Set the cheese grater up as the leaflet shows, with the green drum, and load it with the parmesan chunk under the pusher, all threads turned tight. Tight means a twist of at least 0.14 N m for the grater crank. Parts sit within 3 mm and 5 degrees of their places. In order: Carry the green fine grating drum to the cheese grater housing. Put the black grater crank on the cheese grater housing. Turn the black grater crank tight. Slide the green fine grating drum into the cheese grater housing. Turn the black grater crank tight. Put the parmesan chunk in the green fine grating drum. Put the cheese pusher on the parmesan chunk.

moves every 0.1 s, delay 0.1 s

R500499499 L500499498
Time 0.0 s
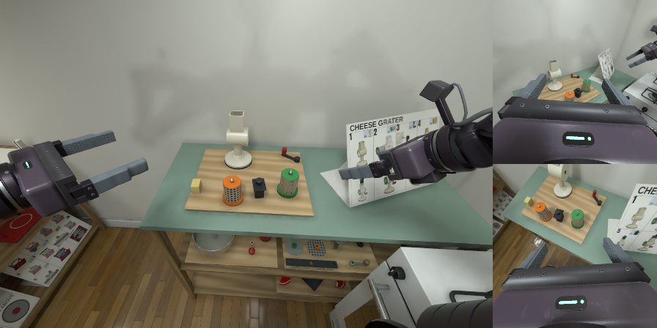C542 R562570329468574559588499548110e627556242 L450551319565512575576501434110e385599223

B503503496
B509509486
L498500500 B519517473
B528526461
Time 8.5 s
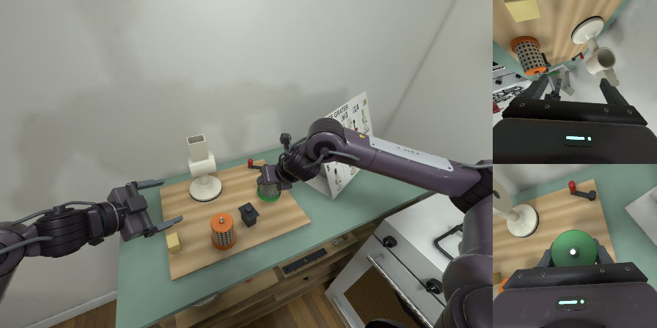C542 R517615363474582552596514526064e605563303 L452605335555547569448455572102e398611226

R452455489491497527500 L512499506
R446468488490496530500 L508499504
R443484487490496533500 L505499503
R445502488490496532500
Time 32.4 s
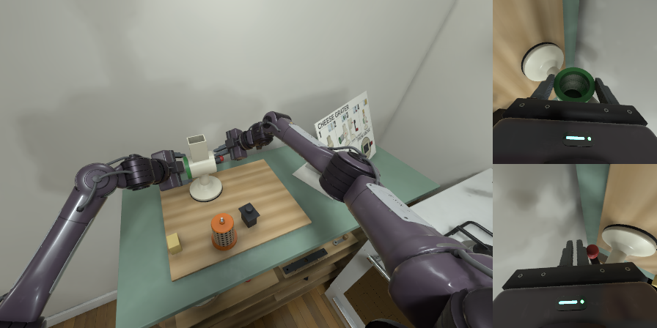C542 R470626405420557518523557421007e555573322 L449615375523562575473430566078e407602257

R519532452492491489500
R521519447491489492500
R522507444490487495500
R520489446490487499500
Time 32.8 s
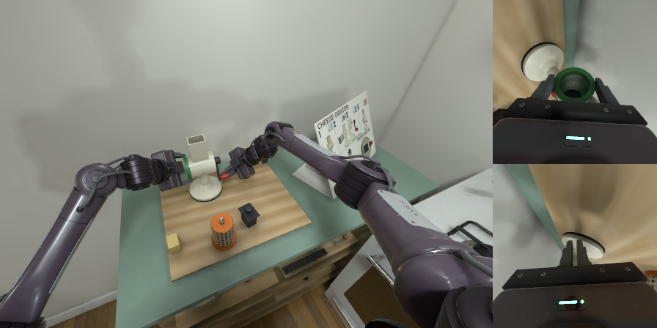C542 R478638385428569499542543420007e563577320 L449615375523562575473430566078e406602257

R517473451490488502500
R512458463491489506500e516484501
R506447475492491511500e514475503
R501440487494494515500e511477502
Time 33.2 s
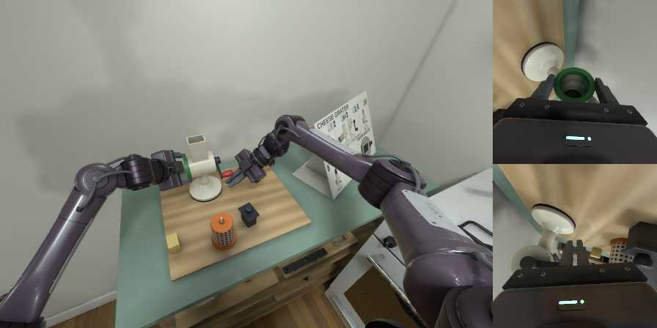C542 R485625367426564478553535423007e575575318 L449615375523562575473430566078e406602257

R497440499496499518500
R490445515500505520500
R484453530503510519500
R480464542506515516500
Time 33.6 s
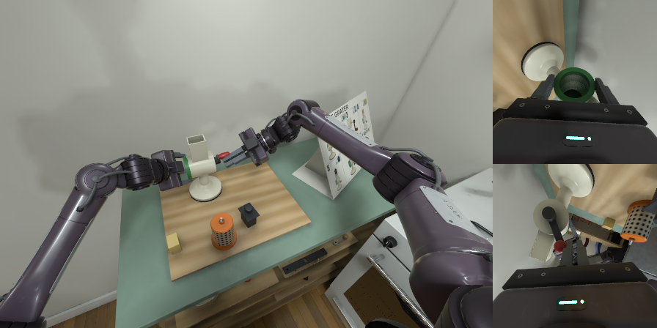C542 R482601371411541479540546421007e581571317 L449615376523562575473430566078e406602257

R480477549508519511500
R480496551509519504500
R481513551509518498500
R483528546507515493500
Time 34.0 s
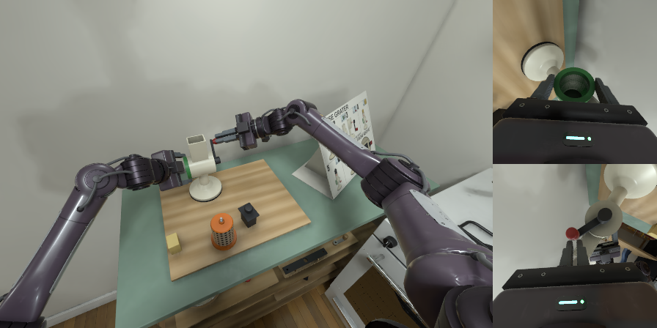C542 R474595392405531506514559420007e576575318 L449615375523562575473430566078e406602257

R486539539505512488500
R491547526503507485500
R496554511500503484500
R504555493498499484500
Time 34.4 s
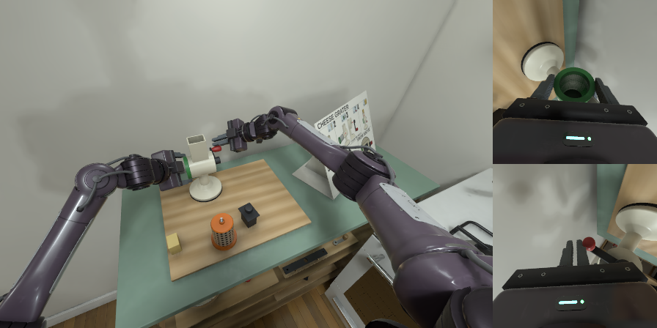C542 R469613407414546521514561422007e562573322 L449615375523562575473430566078e406602257

R510551477496496485500
R515543463494493487500
R519534454492491489500
R521521448491489491500
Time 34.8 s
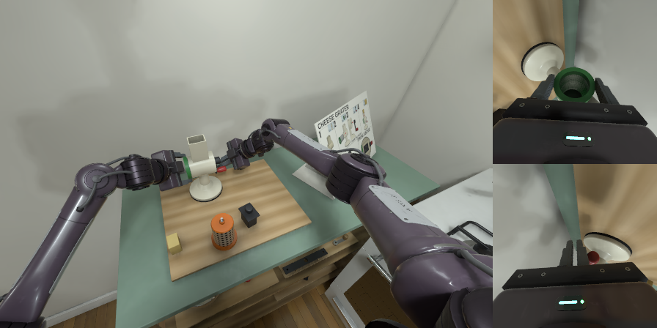C542 R473634397424564510532551420007e558574322 L449615375523562575473430566078e406602257

R522509445491488494500
R520490446490487498500
R518475450490487502500
R512458461491489506500
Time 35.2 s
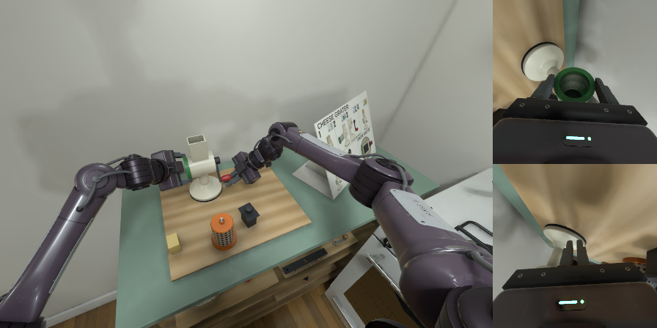C542 R482635375429569488549537421007e570575319 L449615375523562575473430566078e406602257

R507448473492491510500
R501441486493494515500
R497441498496498518500
R490444514500504519500
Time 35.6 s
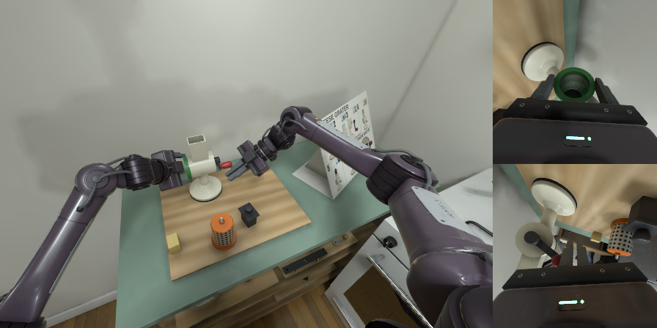C542 R485613366420554474551538423007e578572318 L449615375523562575473430566078e406602257

R484452528503510519500
R480462541506515517500
R480475549508518512500
R481493552509519505500
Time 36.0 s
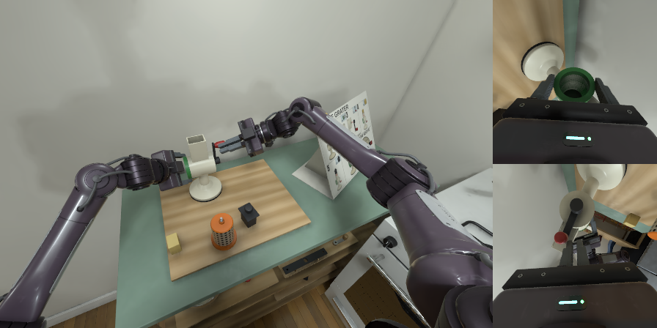C542 R478595380406532491526553419007e579574317 L449615375523562575473430566078e406602257

R481511551509519499500
R483527546507516493500
R485538539505512488500
R490547527503507485500
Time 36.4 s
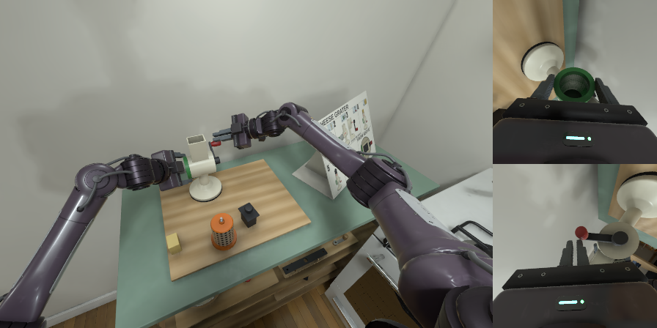C542 R470602402408536517509562422007e569576320 L449615375523562575473430566078e406602257

R496554513500503484500
R504554496498500484500
R509550479496497485500
R515543465494493487500
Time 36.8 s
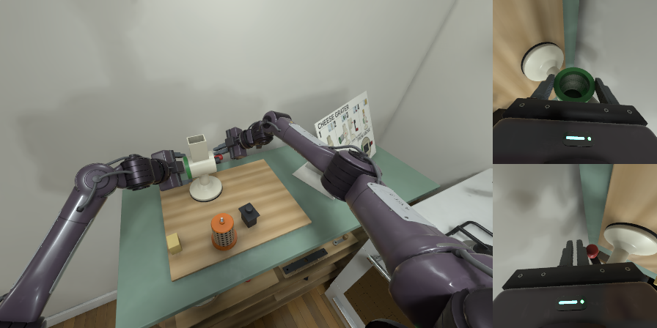C542 R470625405419556519521557421007e556573322 L449615375524562575473430566078e407602257

R517534458493491489500
R516523460494492492500
R513513467495493495500
R509506476496495497500
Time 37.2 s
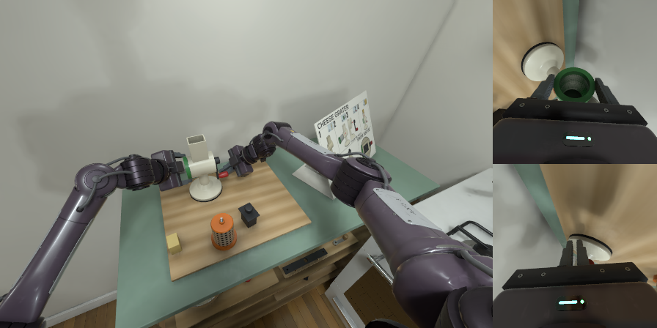C542 R476638390427568504538546420007e561576321 L449615375523562575473430566078e406602257

R505502484497497498500
R502500491
hold
R500499497
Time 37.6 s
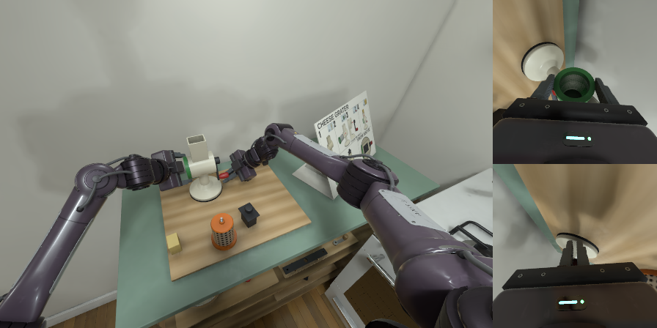C542 R478640385428570499542542420007e564577320 L449615375523562575473430566078e406602257

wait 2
R505496485498496500500e502495502 L500499499500500500508
R510492472495493500500e511493500
R514480463493491501500
R515469460492489503500
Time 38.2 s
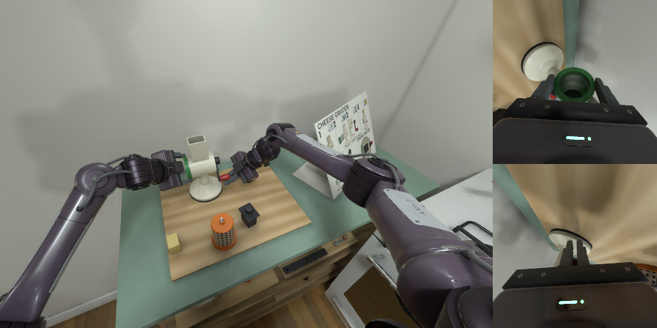C542 R480638379428569492546539421007e568575320 L449615375524562575473430566078e406602257

R511456468492490507500 L500499498
R505447478492492511500e508483502
R500442490494496516500e509485502
R495442502497500519500
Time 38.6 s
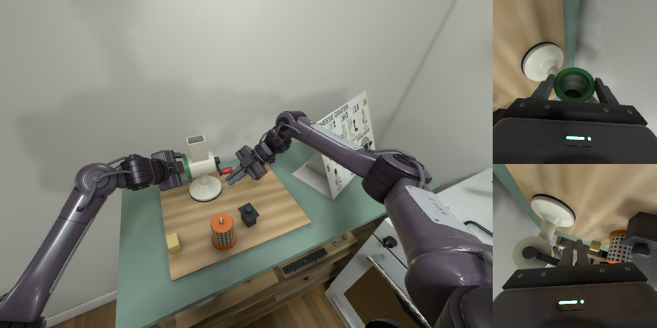C542 R485621366424560475554535423007e577571319 L449615375523562575473430566078e406602257

R489448518501506519500
R484456532504511518500
R481467544507516515500
R480480550509519510500
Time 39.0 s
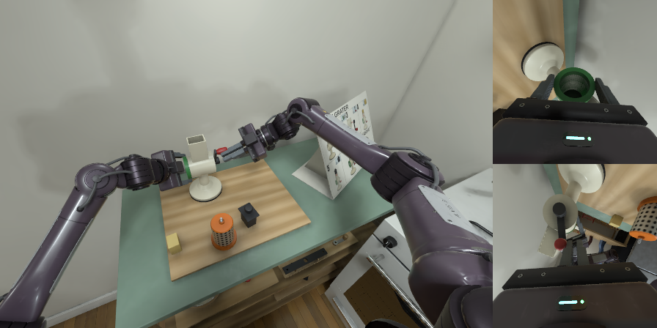C542 R481598374409537482536549420007e580571318 L449615375523562575473430566078e406602257

R481499551509519503500
R481516550508518497500
R483531545506515492500
R486540537504511488500
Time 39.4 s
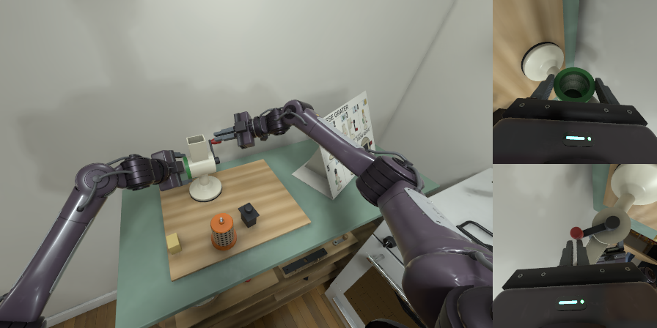C542 R472597397406532510512560421007e572574319 L449615375523562575473430566078e406602257

R492550523502506485500
R498555508500502484500
R505554491498499484500
R511549475496496485500
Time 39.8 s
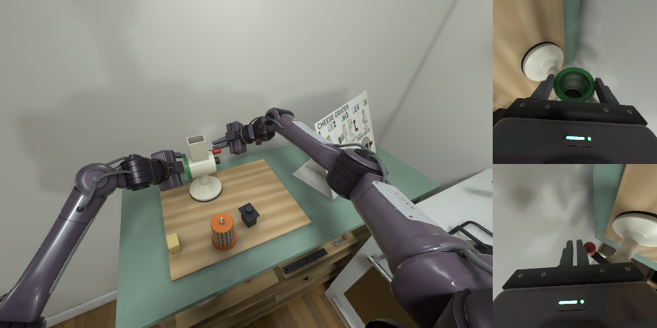C542 R469618408415549520516560421007e556571323 L449615375524562575473430566078e406602257

R516542461494493487500
R520533452492490489500
R522519447491488491500
R521506445491488494500
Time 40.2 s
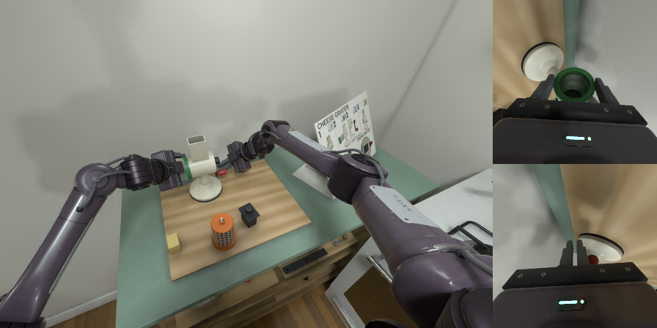C542 R475636394425566507535548420007e560574321 L449615375524562575473430566078e406602257

R520489447490488499500
R517473452490487502500
R512458463491489506500
R506447474492491511500
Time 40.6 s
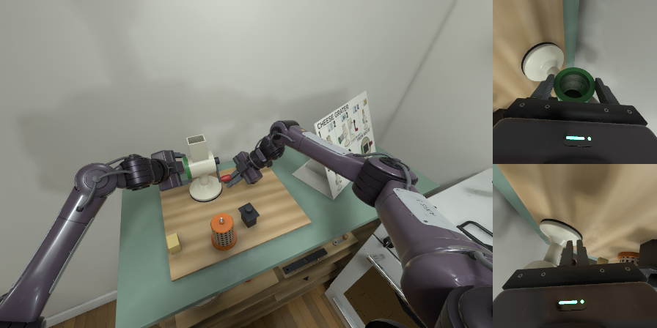C542 R483633372428568484551536422007e573574319 L449615375523562575473430566078e406602257

R501441487494494515500
R496440499496499518500
R490445515500505520500
R485454529503510519500
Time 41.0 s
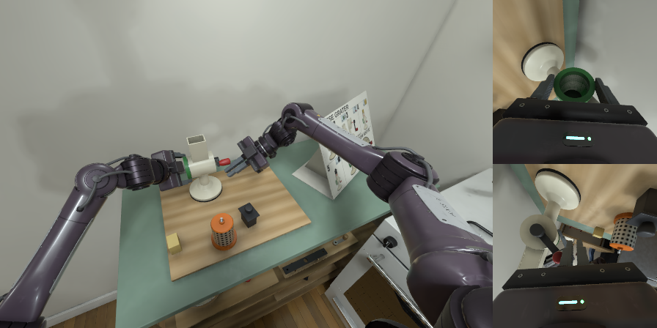C542 R484609367418550473549540423007e579571318 L449615375523562575473430566078e406602257

R483466537505513515500
R483479538506515511500
R486491535506514506500
R489499529505512503500
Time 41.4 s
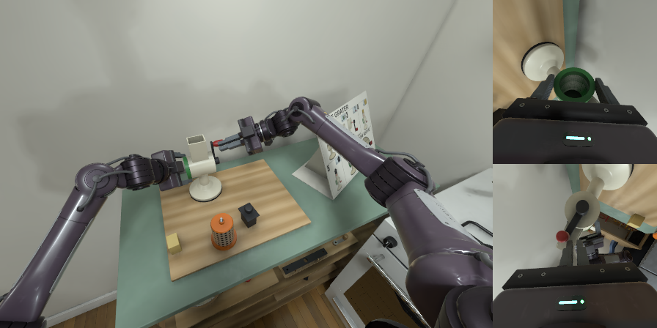C542 R478595382405531492525554419007e578574318 L449615375523562575473430566078e406602257

R492502521505509501500
R494505514503507499500
R496506512502506498500
R496506510502505498500
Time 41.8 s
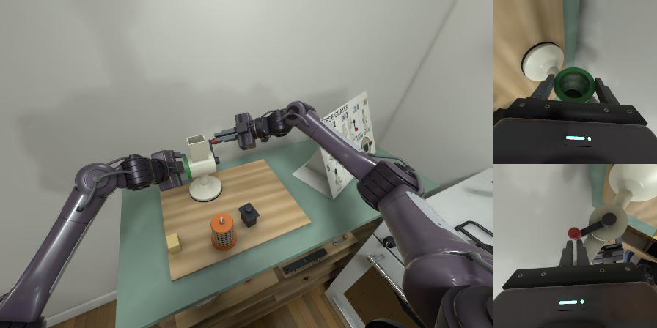C542 R474595392405529507512559420007e575576318 L449615375523562575473430566078e406602257

R495507510502504498500
R495508509502504497500
R496508509502504497500
R497507507502503498500
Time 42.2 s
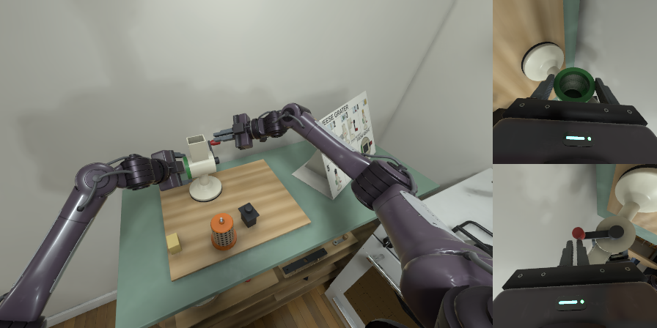C542 R472599398406532514509561421007e572577319 L449615375523562575472431566078e406602258

R498504504501502499500
hold
hold
hold
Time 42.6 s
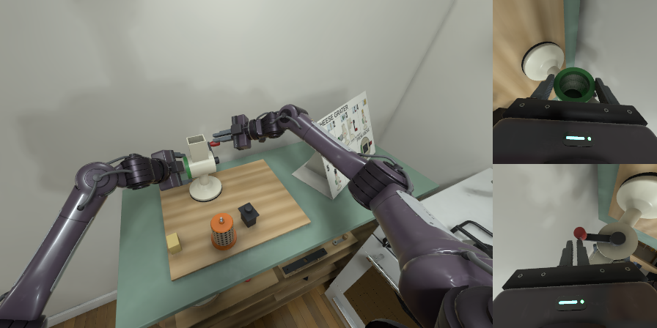C542 R471600400407534516509562422008e570577320 L449615376523562575472431567078e406602258

hold
R500500499500500500500
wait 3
R500499498500500500500
hold
hold
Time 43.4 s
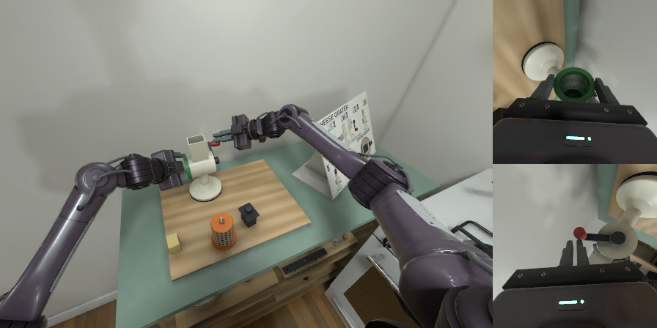C542 R472600399407533515509561421007e570577319 L449615376524562575472431567078e406602258

hold
R500499498
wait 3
R500499498500500500540 L499499499501500500518
R500499498500500500540
R500499499500500500540
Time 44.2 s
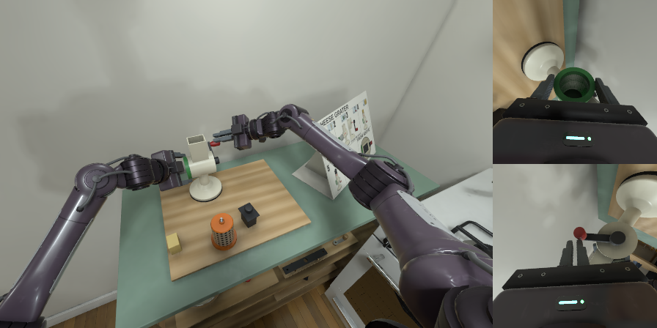C542 R472600399407533515509561421007e571577319 L449615375524562575473430566078e406603257

R500499499500500500540
R499500497500500500531
hold
hold
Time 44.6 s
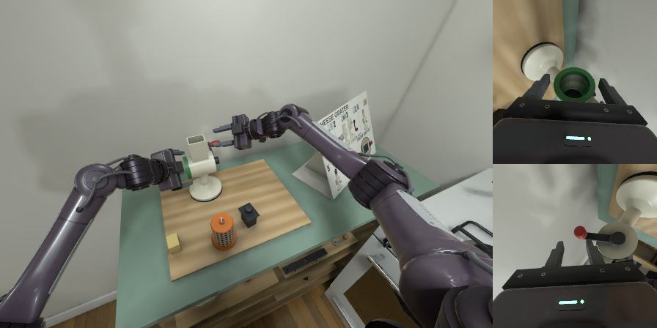C542 R472600399407533515509561421047e571577319 L449615375524561575473430566096e406603257

hold
R501499498 L500499497
R507498500501501499500 L495494491
R516495501502501499500 L488489482500500501500
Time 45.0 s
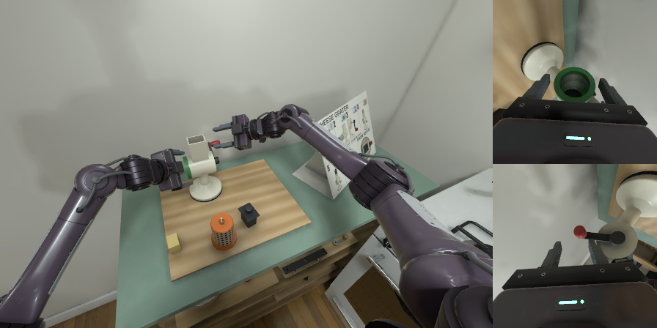C542 R472600399407533515509561421053e571577319 L449615375524561575473430566096e406603257

R525487499 L485487473502505504500
R530480497 L486488468506512508500
R525473496 L491494470509520513500
R517470495 L497501475512525516500
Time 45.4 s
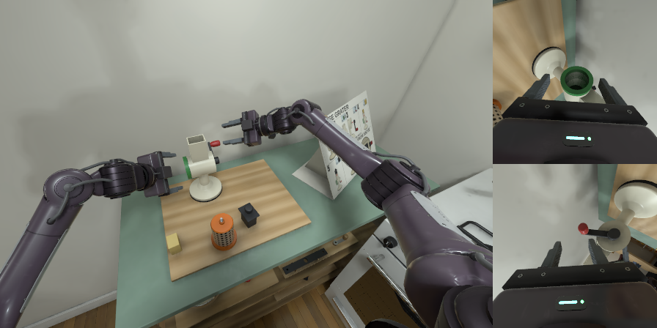C542 R482595400407534517508562422053e578575317 L443610365526560576483426565096e399602249

R511474497 L499505478513526517500
R508481498 L500507478513526518500
R506487497 L500506478513527518500
R504490497 L500506477513527518500
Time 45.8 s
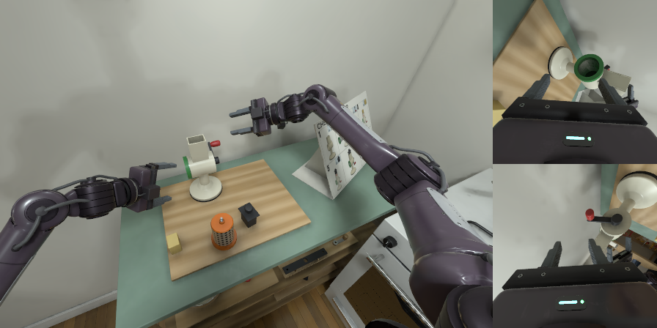C542 R488585399407534517509562422053e582571317 L443612355540555574526416548096e391600238

R502495497 L500507476513527517500
L500507476513527517500
R500499498 L500507476513526518500
L500507476513526518500
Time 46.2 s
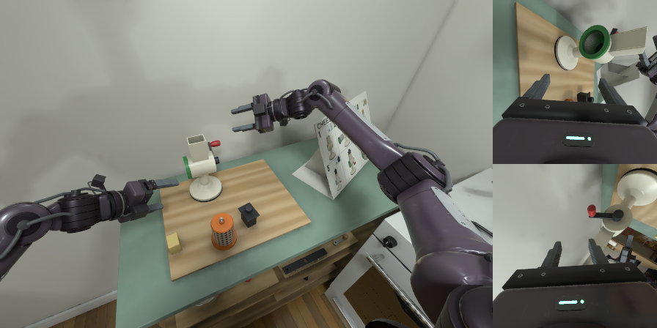C542 R489582399407534517509562422053e583570317 L443615345554554565561422513096e385595230

L500507476512527518500
L499507476512527518500
L498508476513527518500
L498508475513527518500
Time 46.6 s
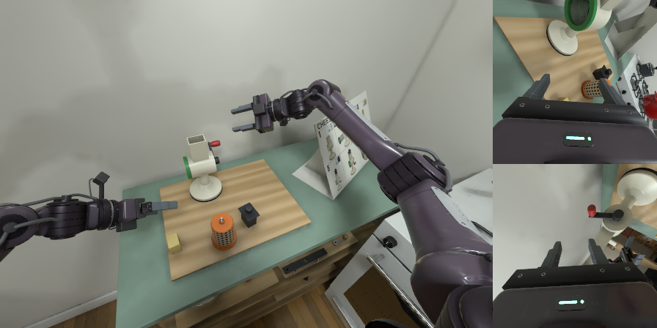C542 R489582399407534517509562422053e583570317 L442619335562559552577443471096e380589228

L498508475513526518500
L498508476513526517500
L498508477512525516500
L498506479511523515500
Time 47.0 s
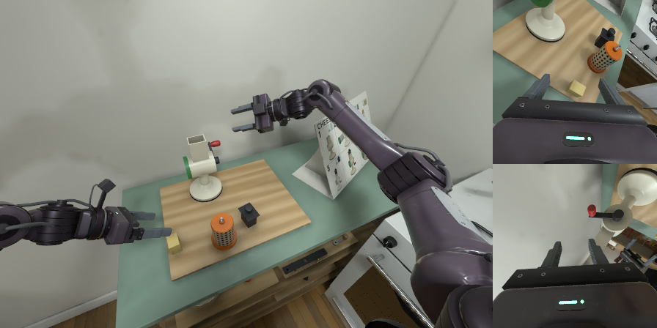C542 R489582399407534517509562422053e583570317 L441623325563567539569474432096e378584226

L498505483508518513500
L499504488506513510500
L499503492504509506500
L499502494503506504500
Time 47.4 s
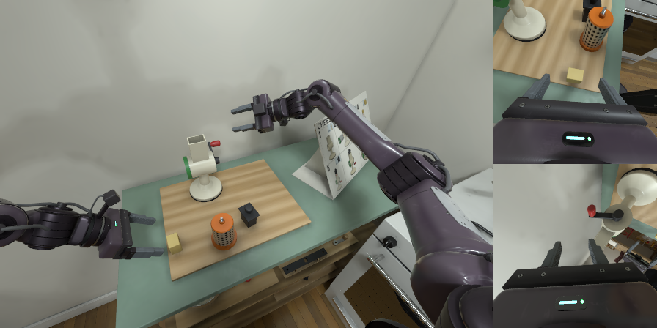C542 R489582399407534517509562422053e583570317 L441625318560574531550496413096e376580226

hold
hold
hold
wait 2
R501499500
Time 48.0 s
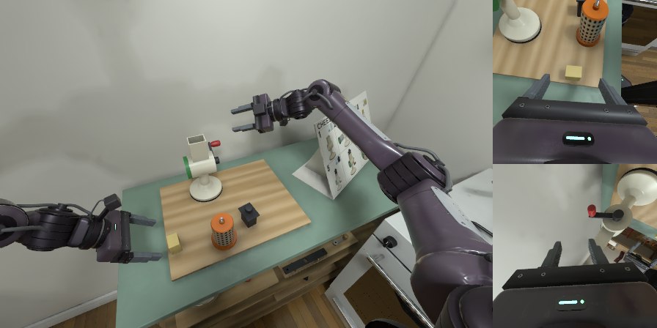C542 R489582399407534517509562422053e583570317 L440626317558576530545500411096e376580226

hold
hold
hold
L507509503500501500470
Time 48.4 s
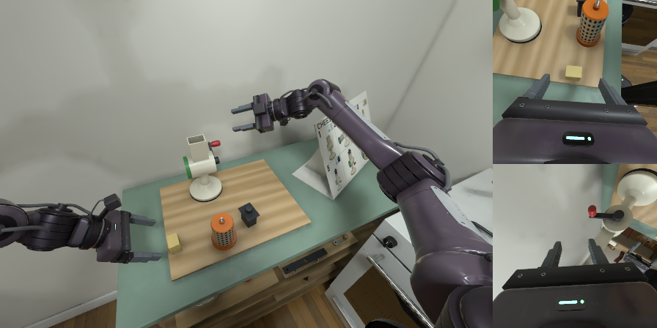C542 R489582399407534517509562422053e583570317 L440626317558575530545500411096e376580226

L514518507
L517522509
L516520508
L512515505
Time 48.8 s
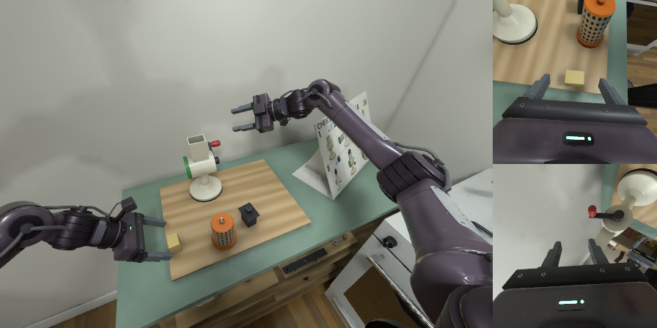C542 R489582399407534517509562422053e583570317 L446634320559576529544499410095e378584230

L507509502
L504504500
L501500499
hold
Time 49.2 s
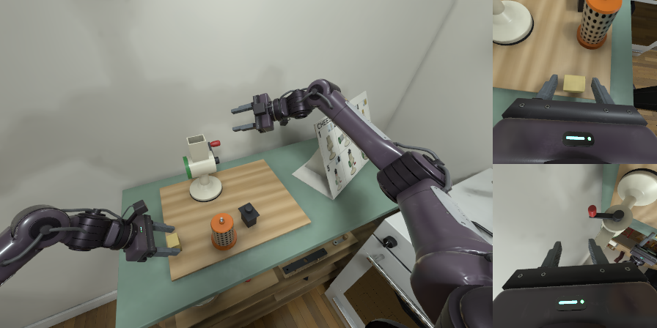C542 R489582399407534517509562422053e583570317 L449637322559576529545500410066e380587233

hold
L500499499500500500460
L500499499500500500460
L500499499500500500460
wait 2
L500500499500500500460
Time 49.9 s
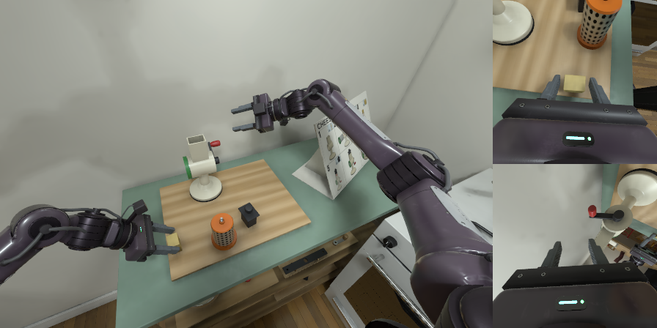C542 R489582399407534517509562422053e583570317 L449637322559576529545500410049e380587233

L500500499500500500460
L500500499501500500490
R500501497 L500498499501500500490
R501505490504499496500 L500488499500500500490
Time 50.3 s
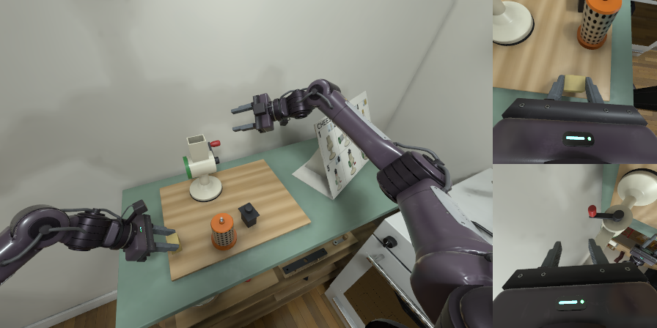C542 R489582399407534517509562422053e583570317 L449637322559575529544500410040e380587232

R504510482510497490500 L501474500
R507515472515494485500 L502461502500496500500
R508519465518492481500 L502453507501491499500
R509522462521492478500 L504448516502482497500e501496509
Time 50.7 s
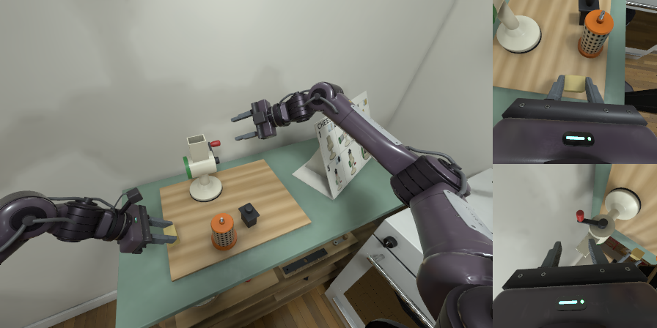C542 R491588390413546518525572435053e588570314 L449625323558575532548500413040e379584233

R510523461522491477500 L505446525503474495500
R510524460523491477500 L506445530504469494500
R510523461523491477500 L506444531504467494500
R510523461522491477500 L506445531504467494500e506475536
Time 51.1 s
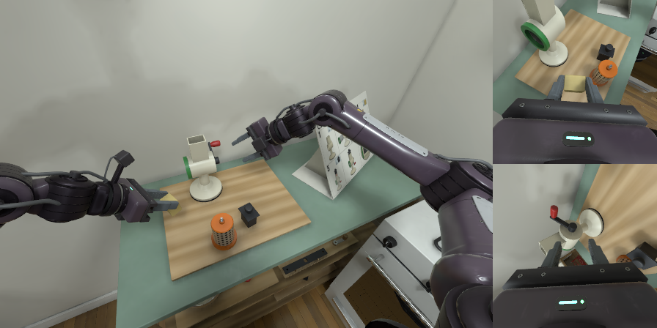C542 R495599374430566527557574466053e599568308 L451601335545569556579499438040e380582239

R510522462522491477500 L506446531504467494500e506455541
R510522462522491476500 L506448534504466494500e514443547
R510521462523491476500 L506452537503466494500e523437550
R510520462523491477500 L509461543503468495500e536432547
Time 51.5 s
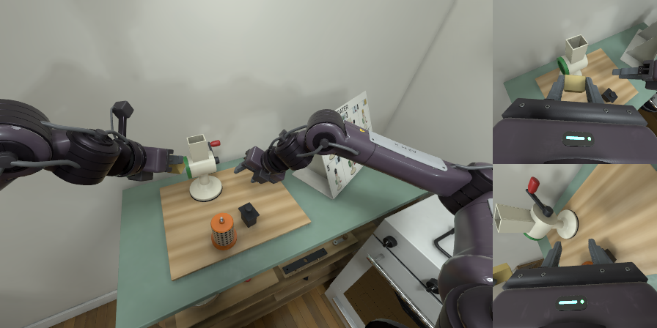C542 R500608357451575544584555499053e604566304 L454578350517563576598493484040e384565257

R510520462522492477500 L511471548503469495500e548434543
R510518465521492478500 L512482549503473496500e554445535
R508515469519493481500e477505517 L511492545503478497500e554459527
R504511475514495485500e473497521 L507502533502485497500e543476517
